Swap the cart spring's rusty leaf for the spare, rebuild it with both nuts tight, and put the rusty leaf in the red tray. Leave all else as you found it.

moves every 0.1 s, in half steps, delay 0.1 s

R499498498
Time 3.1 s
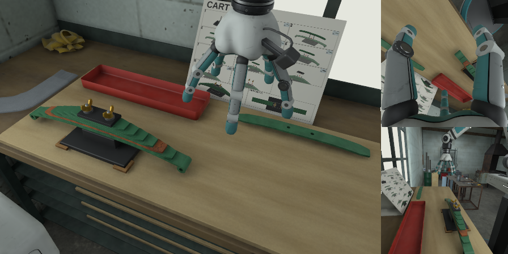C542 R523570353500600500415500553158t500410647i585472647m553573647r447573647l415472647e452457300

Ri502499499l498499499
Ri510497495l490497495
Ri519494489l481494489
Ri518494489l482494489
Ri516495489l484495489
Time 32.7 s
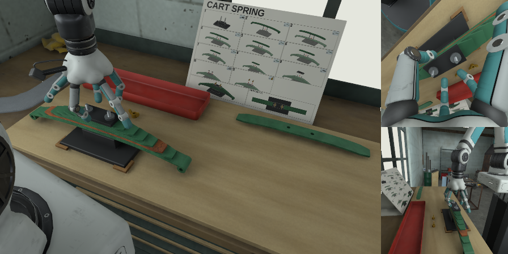C542 R446605384500600500541500591060t500462647i612463629m522531647r478531646l388464629e448462324

R502534499
R501518497
hold
hold
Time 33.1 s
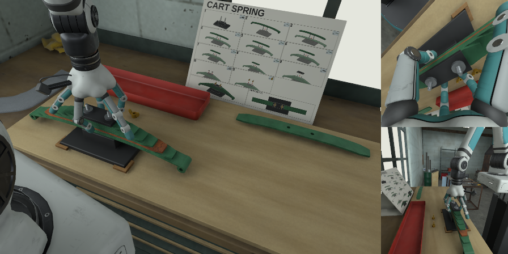C542 R446612385500600500541500591060t500462647i612463629m522531647r478531646l388464629e448464327

hold
R503500501t500502500m499499500r501499500
R503502503501500502500t500506500m497496500r503496500
R503502501
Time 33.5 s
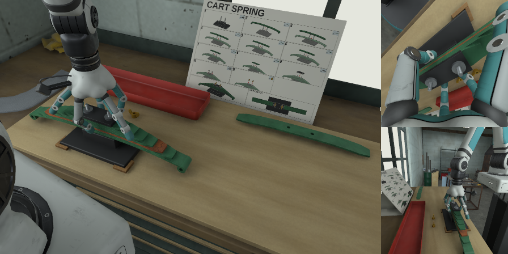C542 R447612385500600500541500591059t500463647i612463629m522531647r478530646l388464629e448464328

Rt500506500m497496500r503496500
Rt500506500m497496500r503496500
Rt500506500m497496500r503496500
Rt500501500m497496500r503496500
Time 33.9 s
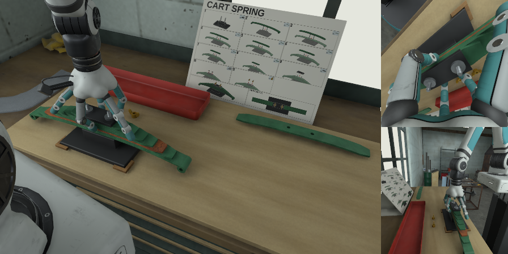C542 R447612385500600500541500591046t500470647i612463629m518526647r481526647l388464629e448465328

Rm497496500r503496500
Rm497496500r503496500
Rt500500499m497496500r503496500
Rm497496500r503496500
R501498497t500507497m498496498r502496498
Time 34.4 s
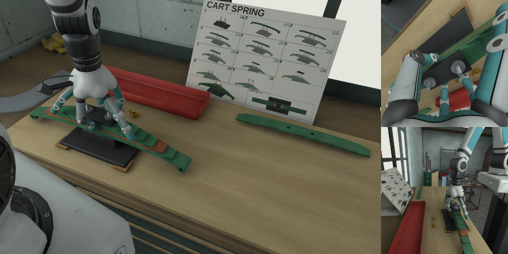C542 R447612385500600500541500591038t500469647i612463629m514520647r486520647l388464629e448465328

Rt500519492i497501503m492489493r508489493l503501503
Rt500528485i495502505m487482487r513482487l505502505
Rt500530482i494502505m487479485r513479485l506502505
Rt500529483i494502505r511479487l506502505
Ri494502505m491479487r509479487l506502505
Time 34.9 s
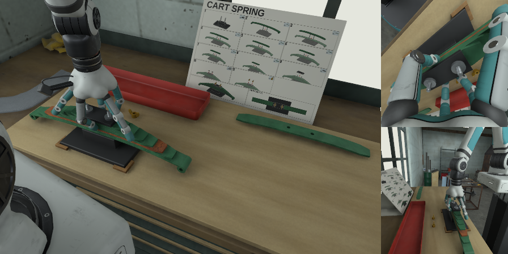C542 R447612385500600500541500591032t500472646i607465634m510520645r490520645l393465634e448465328

Ri494502505l506502505
Ri494502504m492478487r508478487l506502504
Ri494502504l506502504
Ri494502504m493478488r507478488l506502504
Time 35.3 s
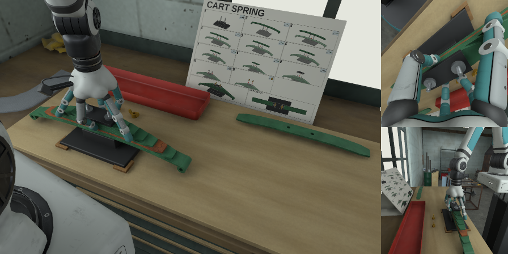C542 R447612385500600500541500591032t500472646i600468639m510519645r490519645l400468639e448465328

Ri494502504l506502504
hold
Ri498501501m493477487r506477487l502501501
R501492497
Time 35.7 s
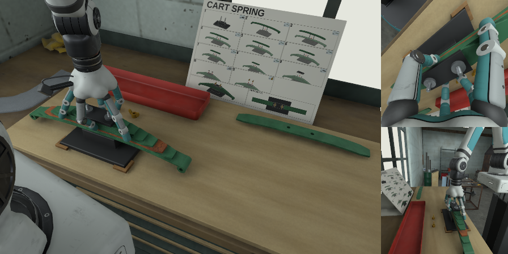C542 R447612385499600500541500591032t500472646i595469643m511519645r489519645l406469643e448465328

R501486497
R501476497i498501501m494477487r505477487l502501501
R501470497
R501474497t500530482i497501501m495477487
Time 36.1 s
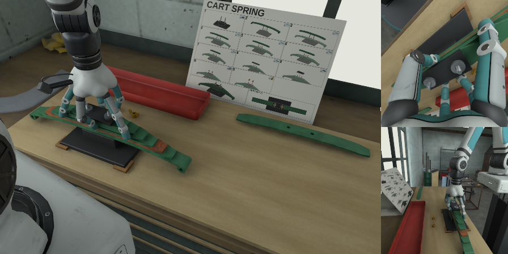C542 R447610385500600500541500591032t500472646i594469643m511519645r489519645l406469643e448463326

R499476498
hold
Rt500529483i497502502m496477488r504477488l502501501
R501488497
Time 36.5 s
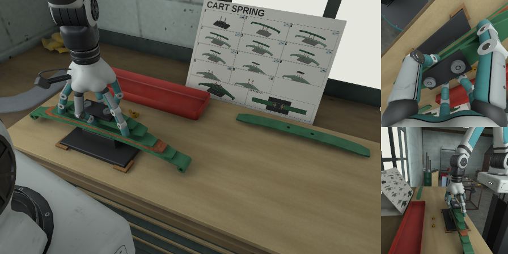C542 R447608385500600500541500591032t500472646i592469643m511519645r489519645l407469643e448463325

R501472497
R501454497498500501500
R501440497t500530482m497476488r503476488l502502501
R503436497
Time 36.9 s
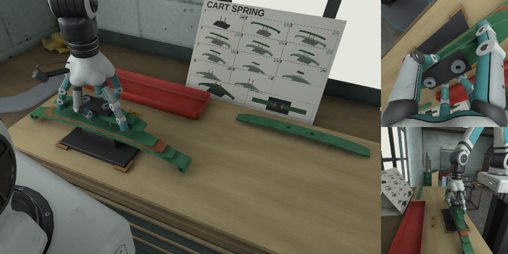C542 R447601385499600500541500591032t500472646i591469644m511519645r488519645l408469644e448460320

R517430500500496500500
R537430501500490500500l503502501
R566448505501482502500
R593474508501476502500
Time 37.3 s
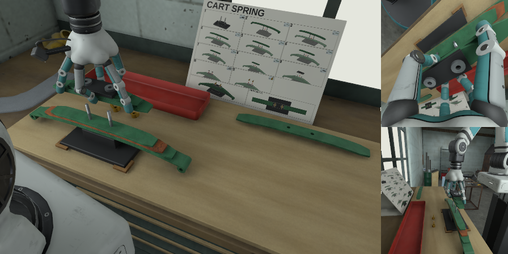C542 R454590386499600500534500594032t500472646i591469644m512519646r488519646l409469644e451457312

R612490510501472502500t500529483m498476488r502476488
R619498511499470503500
R619516511499470503500
R615536511501470502500
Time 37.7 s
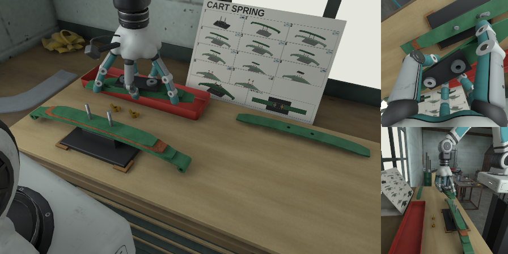C542 R479592389496600500514501599032t500471646i591469644m512519646r488519646l410469644e460460318

R603560507501474502500
R590576507501476502500t500530482m499476488r501476488
R579584505501480502500
R568580505501482502500
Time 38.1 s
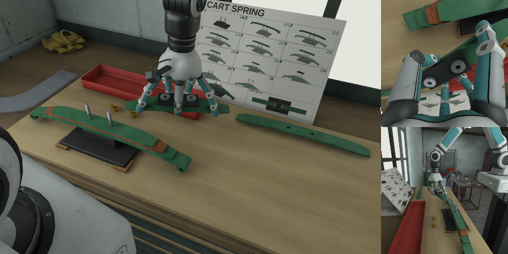C542 R499608391494600499495501600033t500471646i591469644m512519646r488519646l410469644e473470330

R543570501500488500500
R521558499
R506540498m500476488r500476488
R501522497502500499500
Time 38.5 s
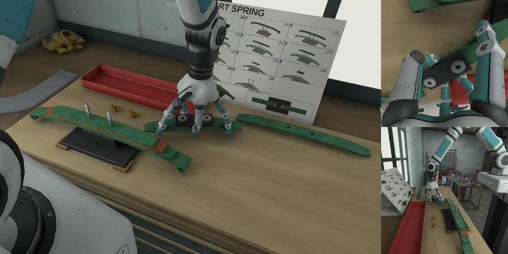C542 R505623392493600498490501599033t500471646i591469644m512519646r488519646l410469644e480479338

R500512500
R499510498
R499504498
Rm501476488r499476488
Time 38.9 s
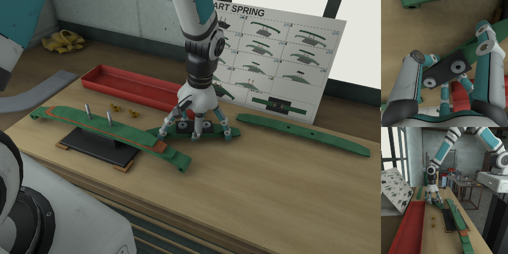C542 R505627392493600499490500599033t500471646i591469644m512519646r488519646l410469644e481481340

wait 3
R500500496t500522489i499501500m497484492r504484492l501501501
R500500494t500507497i500501500m500495498r500495498l500501500
Rt500499500i501500500m501500500r499500500l500501500
Ri500500501m501500500r499500500l500501500
